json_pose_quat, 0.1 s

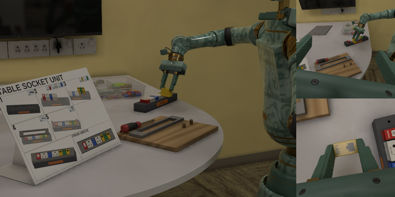R 519 -297 116, 29 44 -85, 84 -55 0, 38. L 221 307 445, 53 -85 -7, -82 -48 -30, 110. Base. Camera 607 1715 545, 0 -97 -23, -100 0 0
{"right": {"position": [0.519, -0.297, 0.116], "rotation": [0.129, -0.846, -0.458, -0.241], "gripper": 0.038}, "left": {"position": [0.221, 0.307, 0.445], "rotation": [0.235, 0.578, -0.450, 0.639], "gripper": 0.110}, "base": [0.000, 0.000, 0.000]}

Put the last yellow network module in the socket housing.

{"right": {"position": [0.516, -0.355, 0.115], "rotation": [0.128, -0.846, -0.458, -0.240], "gripper": 0.028}}
